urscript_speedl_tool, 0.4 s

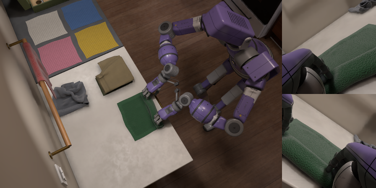R 60 1582 756, -13 98 -11, -87 -17 -45, 45, tips 15 17 124, 21 77 125, 4 77 125, -13 78 121. L 114 1582 609, -17 98 -5, 88 18 45, 45, tips 15 -17 124, 21 -76 125, 4 -77 125, -12 -77 122. Base. Camera 2415, 0 90 44, 100 0 0

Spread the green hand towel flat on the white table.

speedl(in_tool([-0.001, -0.003, 0.015, 0.00, 0.00, 0.00]), a=5) # right
rq_move(135) # right
set_thumb([0.000, 0.000, 0.000]) # right
set_index([0.000, 0.000, 0.000]) # right
set_middle([0.000, 0.000, 0.000]) # right
set_ring([0.000, 0.000, 0.000]) # right
speedl(in_tool([0.000, 0.002, 0.013, 0.00, 0.00, 0.00]), a=5) # left
rq_move(134) # left
set_thumb([0.000, 0.000, 0.000]) # left
set_index([0.000, 0.000, 0.000]) # left
set_middle([0.000, 0.000, 0.000]) # left
set_ring([0.000, 0.000, 0.000]) # left
set_base([0.000, 0.000, 0.000])
